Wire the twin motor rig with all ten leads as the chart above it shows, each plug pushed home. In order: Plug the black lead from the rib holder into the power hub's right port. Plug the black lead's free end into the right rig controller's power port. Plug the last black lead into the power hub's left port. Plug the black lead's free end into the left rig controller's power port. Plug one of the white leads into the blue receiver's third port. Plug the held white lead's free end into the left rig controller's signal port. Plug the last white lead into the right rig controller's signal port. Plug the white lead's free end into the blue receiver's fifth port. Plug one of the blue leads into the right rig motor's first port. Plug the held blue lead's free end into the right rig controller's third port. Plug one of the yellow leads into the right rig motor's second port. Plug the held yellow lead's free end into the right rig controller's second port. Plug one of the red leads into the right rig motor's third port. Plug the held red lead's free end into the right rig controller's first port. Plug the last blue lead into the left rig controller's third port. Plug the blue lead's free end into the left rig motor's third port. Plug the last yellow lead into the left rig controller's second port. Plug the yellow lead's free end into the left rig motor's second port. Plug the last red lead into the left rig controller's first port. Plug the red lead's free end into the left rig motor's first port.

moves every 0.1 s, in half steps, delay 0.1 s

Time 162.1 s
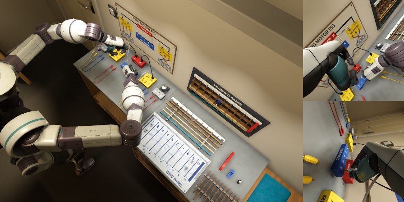C564 R461841482543567561429483568000t522545653i525572655m509555579e470762329 L438778471500600500404500471007t524462633i526422636m509445593e312763505

L440478480497536503500
L452482485498530501500
L464488490498522501500
L479494494
L495498497499504502500
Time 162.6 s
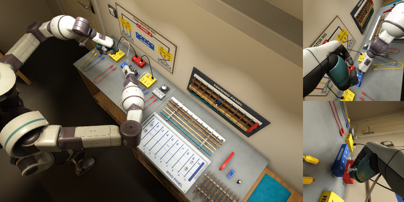C564 R461840482543566561428483568000t522545653i525572655m509555579e470762329 L425773467500600500400500497007t524462633i526422636m509445593e302764508

L502500499
L502500499
hold
R500500500
R500502500
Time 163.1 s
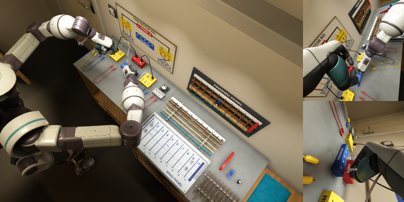C564 R461840482543566561428483568000t522545653i525572655m509555579e470762329 L425773467499600499400499498007t524462633i526422636m509445593e303763507

R498504501
R498506501
R498506501
R500510500
R502514499
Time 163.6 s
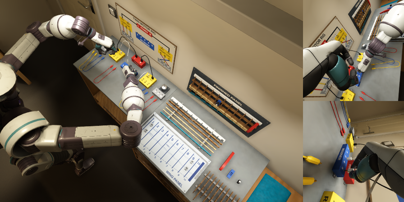C564 R461842482543566561428483568000t522545653i525572655m509555579e470764329 L425773467499600499400499498007t524462633i526422636m509445593e303763507

R502512499
R502506499
hold
hold
R502504499t502519493i503481492m500500502
R502506499t504532486i506468485
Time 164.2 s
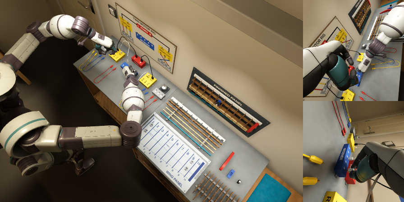C564 R461843482543566562428483568000t521545653i525572655m509555579e470765329 L425773467499600499400499498007t524462633i526422636m509445593e303763507

Rt505539481i507462480m500500501
R504506499m500501499
R504508499
R503510497
R505514496m500500499
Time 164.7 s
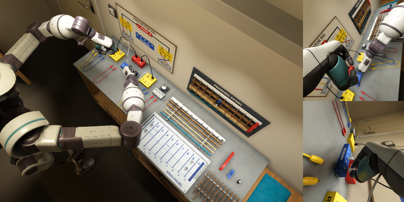C564 R461844482543566562428483568000t520547652i525571654m509556579e469766329 L425773467499600499400499498007t524462633i526422636m509445593e303763507

R507518496
R507520496
R507522496
R509522495
R509520495
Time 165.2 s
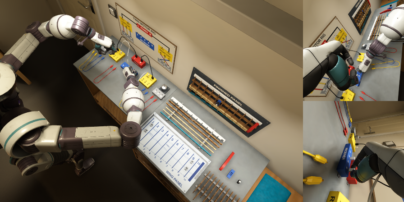C564 R461846482542566562428483567000t519548652i525572655m509556579e469768329 L424773467499600499400499498007t524462633i526422636m509445593e303764507

R510516497
R510518497
R508516498
R506514498
R502508501
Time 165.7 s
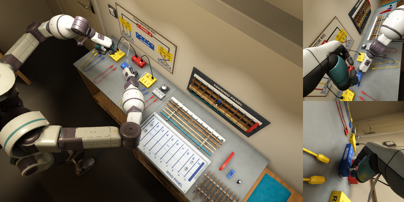C564 R461847482542566562428482567000t518548651i524573655m509556579e469769328 L424773467499600499400499498007t524462633i526422636m509445593e303764507

R501500502
hold
hold
hold
hold
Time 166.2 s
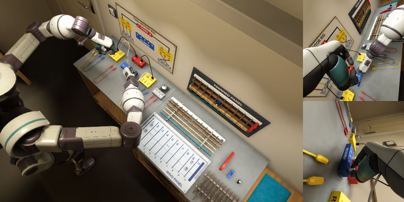C564 R461847482543566562428483568000t518548651i525572655m509556579e469768329 L425773467499600499400499498007t524462633i526422636m509445593e303763507

Rt508535484
Rt506525490i505472487m500500502
Rt504504498i501493496m500499506
Rt503488501i499508500m500497510
Rt504486502i499510501m500499511
Rt503486502i498511501
R500498500t500494501i499505501
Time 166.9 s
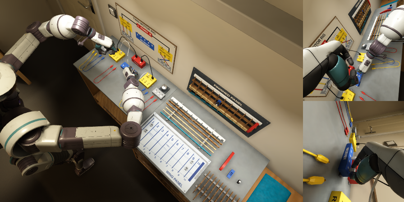C564 R461847482543566561428483568010t522537653i523580655m509554590e469768329 L425773467499600499400499498007t524462633i526422636m509445593e303763507

Ri500501500m499500502
R498498499t499501500i500499500
R491490490t500501500
R481476479
R473460460
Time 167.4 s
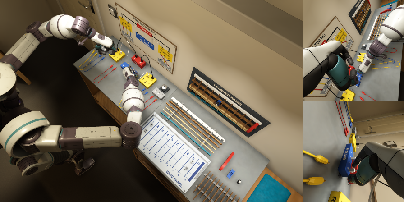C564 R460845481543566561429483568014t521534653i523583655m508554593e469767326 L425773467499600499400499498007t524462633i526422636m509445593e303763507

R466450443
R473442425
R484440413
R507448404
R527458402
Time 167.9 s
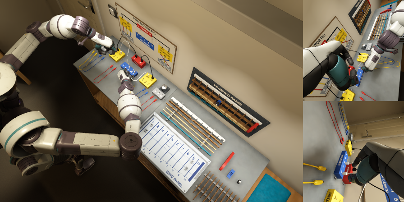C564 R454831462543566561429483568014t521534653i523583655m508554593e470758304 L425773467499600499400499498007t524462633i526422636m509445593e303763507

R540468411
R545476422
R546480430 L501504498500502500500
R545482434498500501500 L505514490500506500500
R543482435 L510522484500508500500
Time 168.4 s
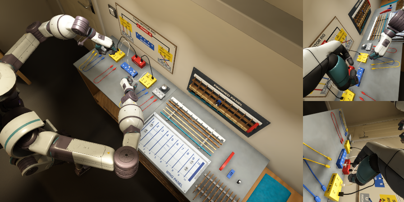C564 R465823440543566562428483568014t521534653i523583655m508554593e467740287 L425774467499600499400499499007t524462633i526422636m509445593e303764507

R540484440498500499500 L513526481500510500500
R536486447 L515526479500512500500
R532488453e485454479 L514528477500512500500
R532488455e485468471 L514530477500512500500e511512495
R530488455e484490461 L516532476500512500500e512512492
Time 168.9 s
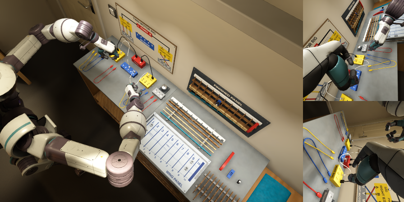C564 R474819426543566562428484568014t521534653i523583655m508554593e463727278 L429781461499600499400499509007t524462633i526422636m509445593e306768506

R530486455e482506453 L519532471500514500500e516516491
R530490453498500501500e481514451 L520538469500516500500
R532488453e479518450 L520540469500518500500
R533484450e476522447 L523542466499520498500
R543480433498500499500 L530558455499526498500
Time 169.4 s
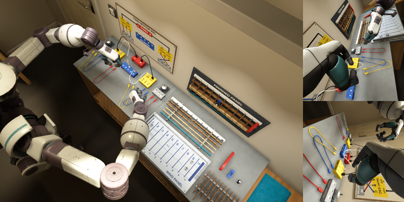C564 R482815413543566561428484568014t521534653i523583655m508554593e458731264 L434790453499600499403499524007t524462633i526422636m509445593e312774503

R553476413 L537574441500532500500
R561476404 L541582434500534500500
R560478407 L543580433498534501500e548538465
R553480419 L544580437498534501500e549534462
R543480435498500499500 L542580437499536498500
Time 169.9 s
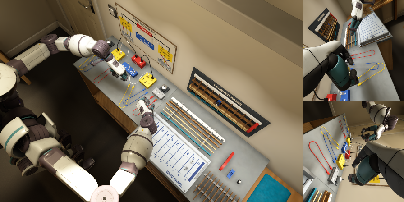C564 R496809391543566561428485568014t521534653i523583655m508554593e446744244 L444810437498600499414499551007t524462633i526422636m509445593e325784494

R535486448 L540584438499536498500
R527488458e484518480 L540582438499534498500
R514492477e493504490 L537586443500530500500
L531590451500526500500
R501502502 L520592469500516500500
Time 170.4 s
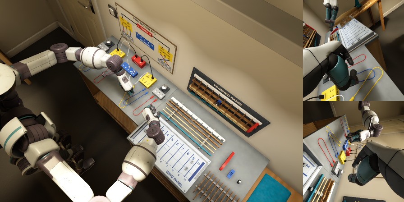C564 R503805380544567561428486568014t521534653i523583655m508554593e442749239 L454832421498600499434500575007t524462633i526422636m509445593e338794481

L511580486499508498500
L503560497
L500540500
L500518500e499506502
Re502502499
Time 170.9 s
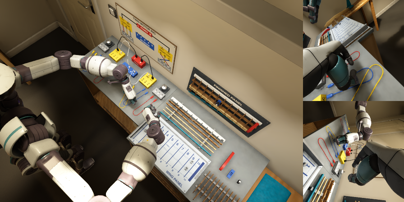C564 R503805380544567560428486568014t521534653i523583655m508554593e442749239 L456849417499600499439500579007t524462633i526422636m509445593e338801477

L500500500
hold
L498506501
L498516501
L498530501502500499500
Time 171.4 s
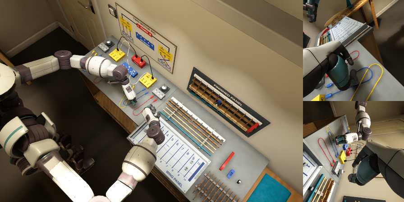C564 R503805380544567560428486568014t521534653i523583655m508554593e442749239 L456850417499600499439500579007t524462633i526422636m509445593e338801477

L498542501
L498542501
L498536501
L500524500501500498500
hold
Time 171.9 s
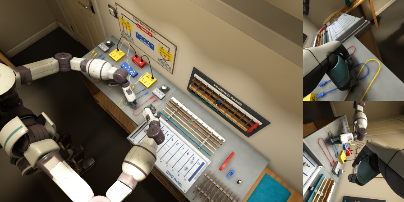C564 R503806380544567560428486568014t521534653i523583655m508554593e442749239 L456860417499600500439500579007t524462633i526422635m509445593e336806475

L500506500t500499500i500500501
hold
hold
Lt499499500
Lt500495500i500503501
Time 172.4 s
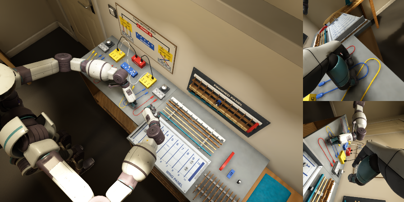C564 R503806380544567560428486568014t521534653i523583655m508554593e442749239 L456860417500600500439500579006t524461633i527423635m509445593e336806475

Li500504501
Lt500496500i500504501
L499506502t500497500i500504501
Lt500497500i501504501
Lt500497500i500504501
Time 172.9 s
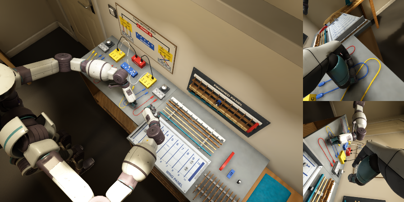C564 R503805380544567560428486568014t521534653i523583655m508554593e442749239 L456860417500600500439500579000t524455633i527429635m509445593e336806475

Lt500496500i500504501
Lt500496500i500504501
Lt500496500i500504501
Lt500496500i501504500
Lt500495499i501504499
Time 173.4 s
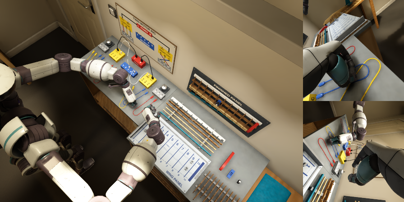C564 R503805380544567560428486568014t521534653i523583655m508554593e442749239 L456860417500600500439500579000t524452634i528434636m509445593e336806475

Lt500498498i500502499
Lt500496497i500504498m500500497
Lm500501496
hold
Lm500500496
Lm500500496
Lm500500496
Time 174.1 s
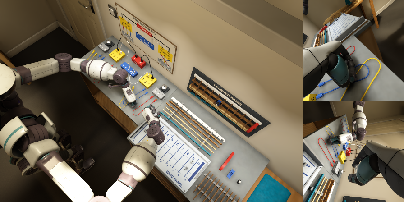C564 R503805380544567560428486568014t521534653i523583655m508554593e442749239 L456860417500600500439500579000t524451634i528434635m509446588e336806475

Lm500500496
Lt501491496i502508497
Lt502487493i503512494m500499497
L499502502t502485492i503513493m500499497
L498494501m500499497
